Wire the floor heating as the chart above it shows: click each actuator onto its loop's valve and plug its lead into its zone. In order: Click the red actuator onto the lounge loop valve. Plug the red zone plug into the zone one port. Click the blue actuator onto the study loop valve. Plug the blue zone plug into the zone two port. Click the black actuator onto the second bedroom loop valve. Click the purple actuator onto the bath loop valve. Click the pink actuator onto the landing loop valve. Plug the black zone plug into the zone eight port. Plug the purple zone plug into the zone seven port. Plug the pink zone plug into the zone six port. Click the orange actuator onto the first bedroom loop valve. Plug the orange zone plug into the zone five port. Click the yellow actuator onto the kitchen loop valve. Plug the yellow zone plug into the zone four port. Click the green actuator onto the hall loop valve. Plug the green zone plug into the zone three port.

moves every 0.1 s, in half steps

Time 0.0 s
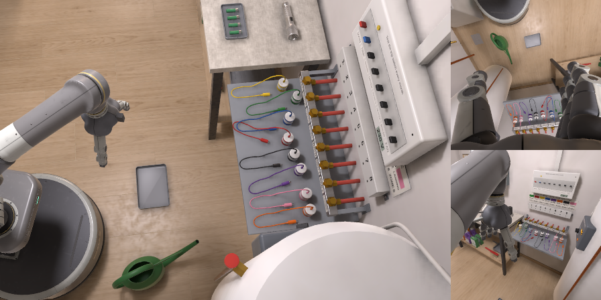C571 R436810362500600500514500599152t500408676i530590678m500590678r470590678e359786322

hold
E504510
E514535
E527567
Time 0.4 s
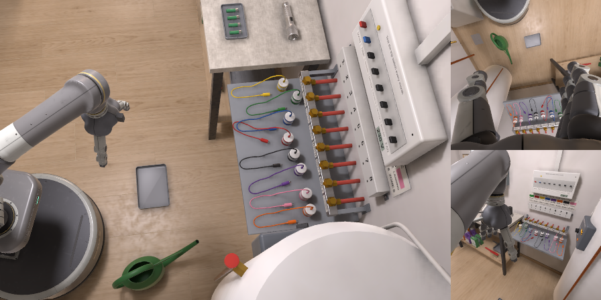C571 R436810362500600500514500599152t500408676i530590678m500590678r470590678e359786322

E537593
E540601
E535588
E523558
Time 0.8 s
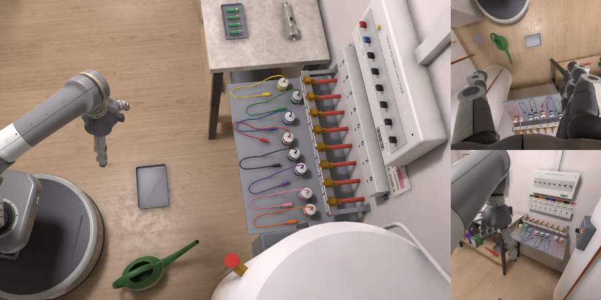C571 R436810362500600500514500599152t500408676i530590678m500590678r470590678e359786322

hold
hold
hold
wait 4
Ri500505498r500505498
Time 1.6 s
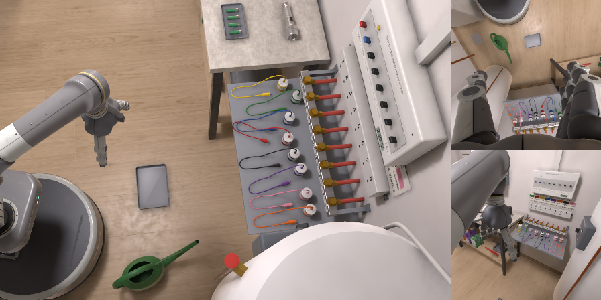C571 R436810362500600500514500599152t500408676i530590678m500590678r470590678e359786322

Ri500516492r500516492
Ri500522488r500522488
Ri500523486r500523486
Ri500516489r500516489
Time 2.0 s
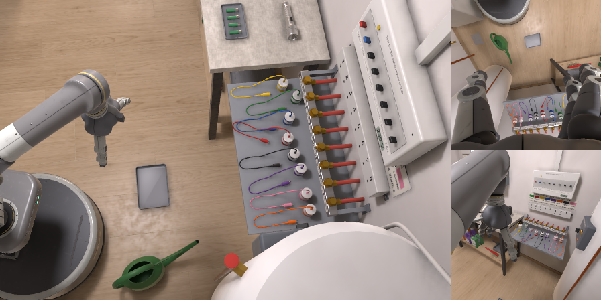C571 R436810362500600500514500599152t500407676i530611667m500590678r470611667e359786322

Ri500513490r500513490
hold
hold
R500490500t500503500m500497500
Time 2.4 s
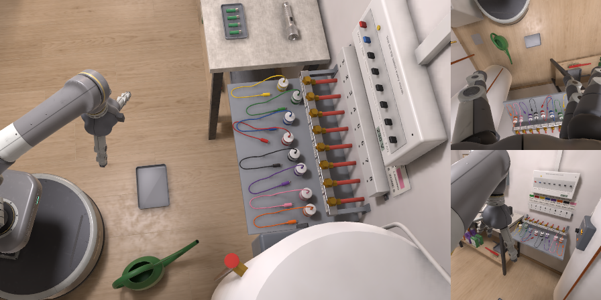C571 R436810362500600500514500599152t500407676i530624658m500590678r470624658e359786322

R500482500t500512500i500501499m500489500r500501499
R500488500m500489500
Rt500510499m500490499
Rt500508499m500490499
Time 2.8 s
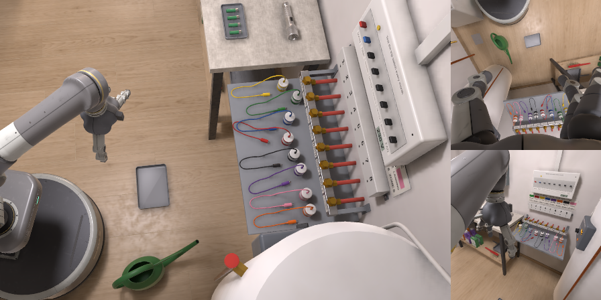C571 R436807363500600500514500599135t500419676i530625657m500578678r470625657e360787323

Rt500507500m500489500
Rt500507500m500488500
Rt500507500m500488500
R500496500t500507500m500488500
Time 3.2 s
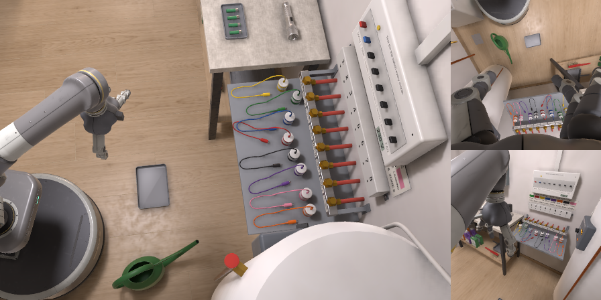C571 R436807363500600500514500599112t500428676i530625657m500563678r470625657e360787323

R500488500t500508500m500488500e500490500
R500480500t500508499m500488500e498478500
R498470500t500509499m500488496e498468500
R500462500t500509500m500488491e500464500
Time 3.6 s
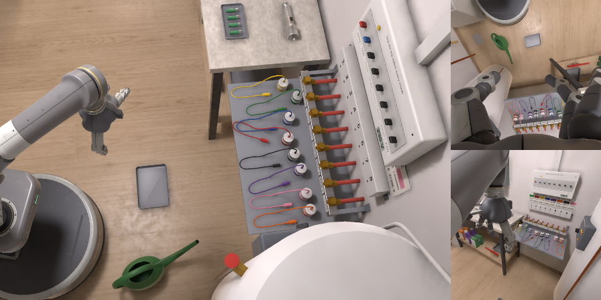C571 R436803363500600500514500599089t500437676i530625657m500548677r470625657e360783323

R500456498t500509500m500487484e504462501
R500448498t500510500m500488486e509464504
R500452500t500510500m500489492e505462503
R500458500t500512494m500490497e502460502
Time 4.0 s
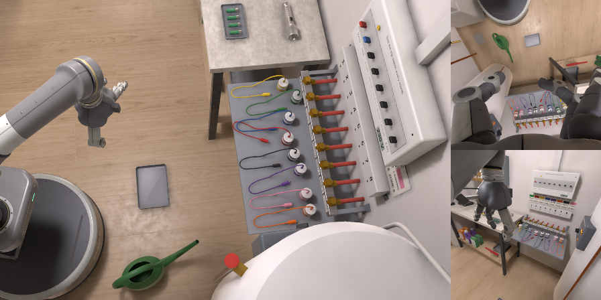C571 R436792362500600500514500599062t500447676i530625657m500532661r470625657e361775324

R500462500t500512489m500494499e498460500
R500462500t500511485m500495500e500460500
R500460500t500512487m500497500e502462500
R500460500t500510492e500462500
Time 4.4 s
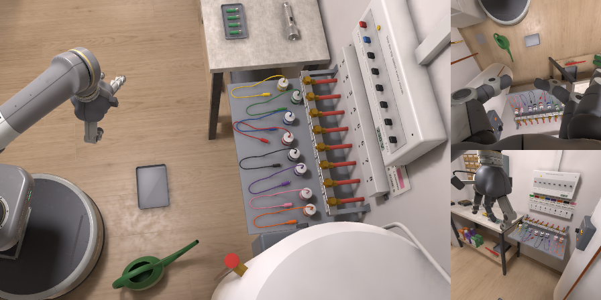C571 R436783362500600500514500599039t500463661i530625657m500525660r470625657e361766324

R500462500t500508497e498460500
R500460500t500506500e500460500
R500460500t500505501e500460500
R500460500t500504500i500499501m500498499r500499501e500460500
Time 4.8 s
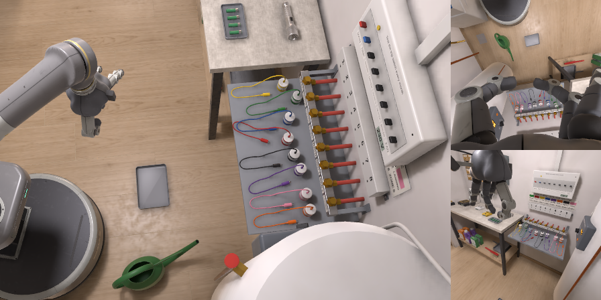C571 R436775363500600500514500599029t500471658i530625657m500524660r470625657e361757324

R500462500t500505499i500496504m500495498r500496504e498460500
R500460500t500506497i500493506m500491496r500493506e500460500
R500458498t500501500i500501499m500501501r500501499e502460500
R500458498m500504502e500460500
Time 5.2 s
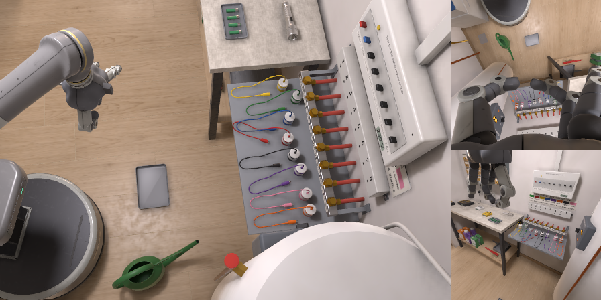C571 R436765362500600500514500599018t500476657i530620661m500518658r470620661e361748324

R500460500t500498501e500460500
R500462502e500460500
R500460500e500460500
R500460500e498458498
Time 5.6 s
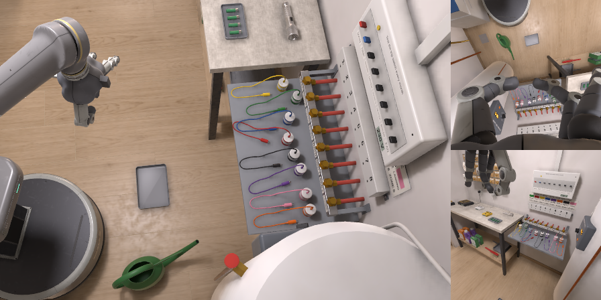C571 R436757363500600500514500599025t500475658i530624657m500523660r470624657e361739324

R500458500e500458500
R500458498e498458500
R500464498e497458497
R500470500e493456494
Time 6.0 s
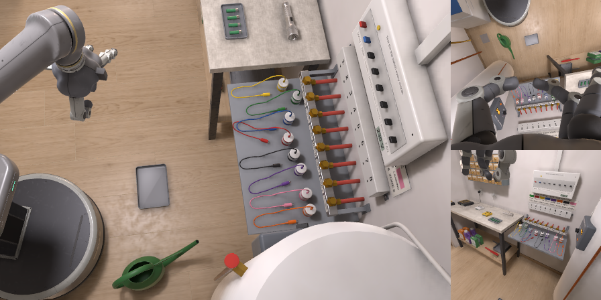C571 R437748362500600500514500599025t500475658i530624657m500523660r470624657e361729324

R498476500e493464496
R500486500e497480497
R500496500e500496500
hold
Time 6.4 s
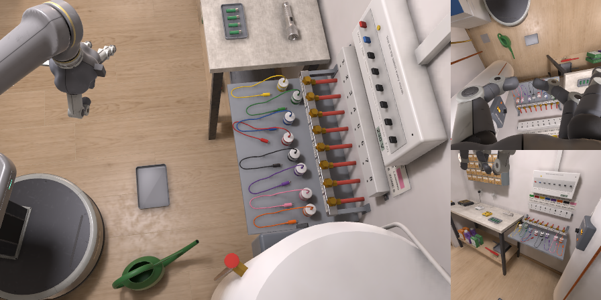C571 R437745362500600500514500599025t500475658i530624657m500523660r470624657e360724323

hold
hold
hold
hold
hold
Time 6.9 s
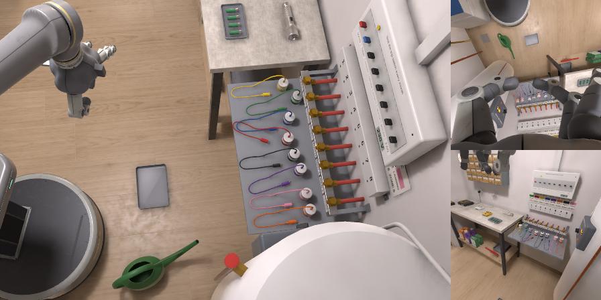C571 R436745363500600500514500599025t500475658i530624657m500523660r470624657e360725323

R500502498500498500500
R502506498
R504508499498496500500
R504512499498494500500
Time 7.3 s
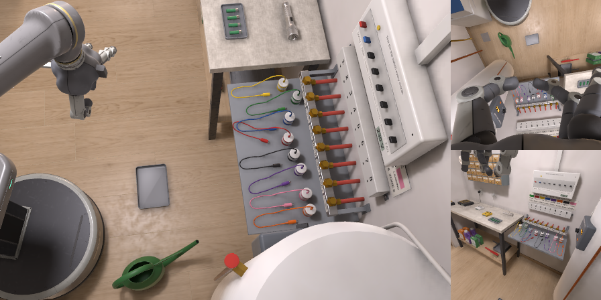C571 R437746362500600499511501599025t500475658i530624657m500523660r470624657e360725323

R506514501498492500500
R506516499498492500500
R508520500498490500500
R510522502498488500500e503500488
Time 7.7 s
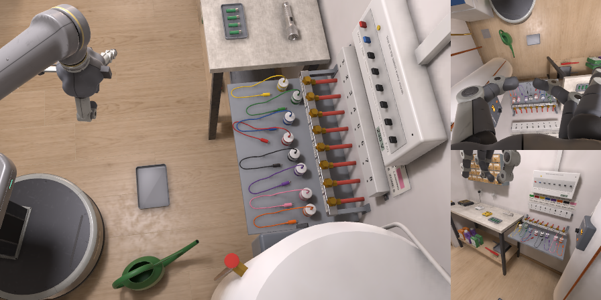C571 R439751362500600497504503600025t500475658i530624657m500523660r470624657e360724323

R510524502500488500500e505500487
R512528503500488498500e500500490
R511530506498486498500e498500491
R510532510498484498500e498498489
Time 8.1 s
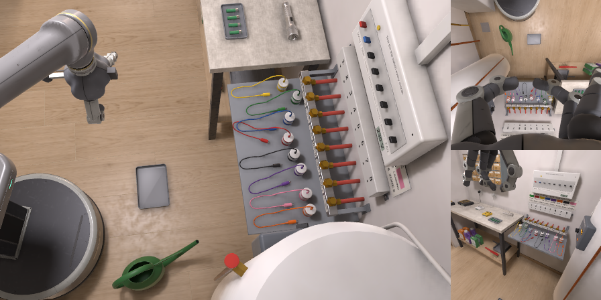C571 R441757364502600497494503600025t500475658i530624657m500523660r470624657e361725320

R512534511501484496500e498498489
R512536513503482497500e496498489
R509536516503482497500e497498487
R508538520503482495500e497498487
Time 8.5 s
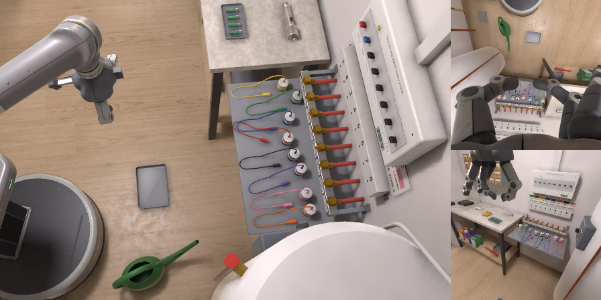C571 R444766367504600498480503598025t500475658i530624657m500523660r470625657e361724318

R507542524505480495500e495498487
R506542530507480495500e495498487
R502544535510480494500e495496485
R500544539510480492500e493498484
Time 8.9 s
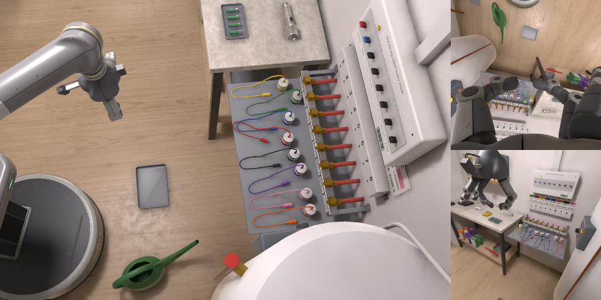C571 R445776374508600504465499594025t500475658i530624657m500523660r470625657e360724315

R497544540512482492500e493498484
R492546543514484493500e494498482
R490550545515484495500e496496483
R487552548517486496500e498498481
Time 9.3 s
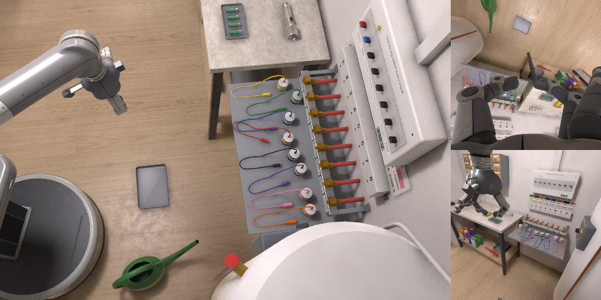C571 R443787385511598515453491588025t500475658i530625657m500523660r470625657e360724312

R485554548521492498500e501500476
R482556545524498501500e504504472
R481558541527504506500e507506467
R480560535530510511500e513508462
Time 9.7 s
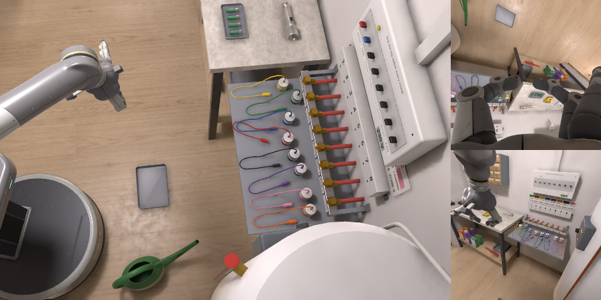C571 R439799395509594533454475585025t500475658i530625657m500523660r470625657e361725306

R479556528533516516500e516510454
R481552522536524520500e518516445
R482546515538532525500e520520439
R484538507537536529500e519522434
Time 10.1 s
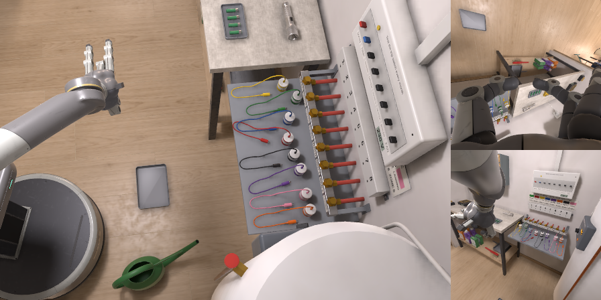C571 R435810400503583555478447582025t500475658i530625657m500523660r470625657e365728295

R485530501536540531500e515526430
R488520497536542531500e512528425
R492512492536544532500e509530424
R495506487535546534500e503532423
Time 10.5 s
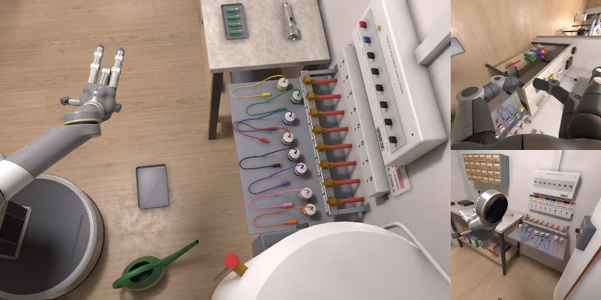C571 R433814400507567574519426565025t500475658i530625657m500523660r470625657e367733280

R498498483537548535500e497536421
R500492480535548534500e492538423
R505488479534546532500
R511484478532546530500
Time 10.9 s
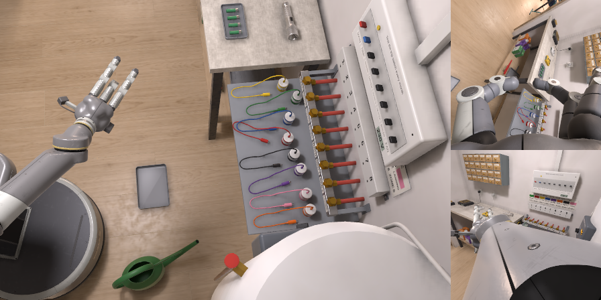C571 R433812397520551584553422534025t500475658i530625657m500523660r470625657e366741264

R517482477531544527500
R520484476529542527500
R522486476525540524500
R524486477524538522500
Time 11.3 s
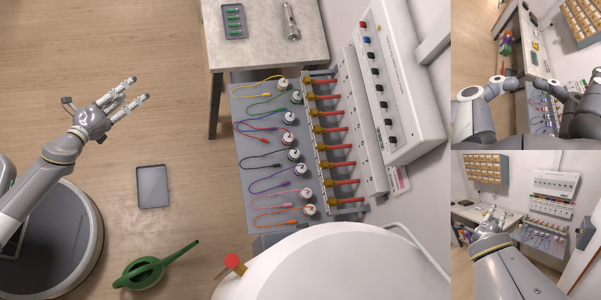C571 R439808391542537583575434492025t500475658i530625657m500523660r470625657e365750252

R524488475522536521500
R524492473522534521500
R523496470520532519500
R521500470518532518500e510540474
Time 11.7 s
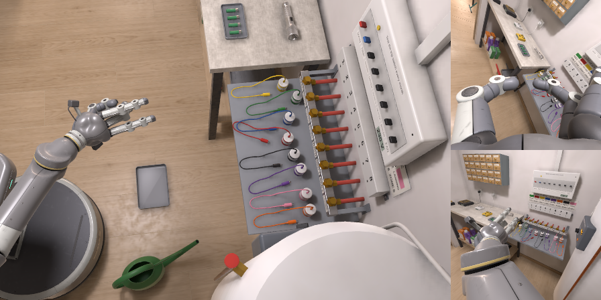C571 R445806384557532576578451462025t500475658i530625657m500523660r470625657e366759245

R517504469516530520500e509536477
R515506469514528519500e511536480
R513508468513526517500e510536482
R511510470513526517500e510536484
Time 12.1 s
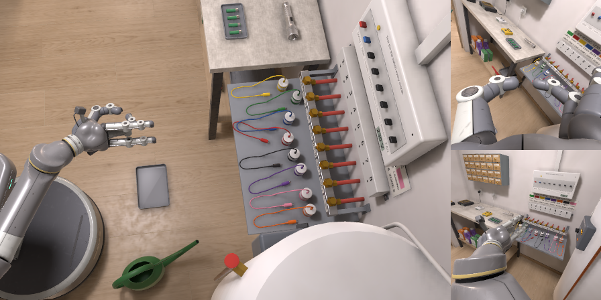C571 R448808376567533566574468441025t500475658i530625657m500523660r470625657e368767240

R509512469511526517500e510534484
R504514470511524517500e509530488
R503514470509522516500e507528487
R501514469507520514500e506528489
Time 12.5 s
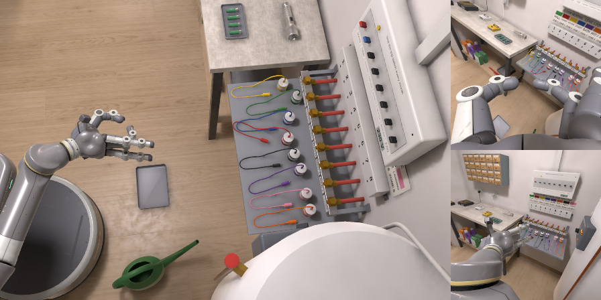C571 R449811369574537556565482426025t500475658i530625657m500523660r470625657e370775236

R498516473508518512500e505526489
R497516475506516511500e504524491
R497514475506516511500e504522493
R497512477504514511500e505520495
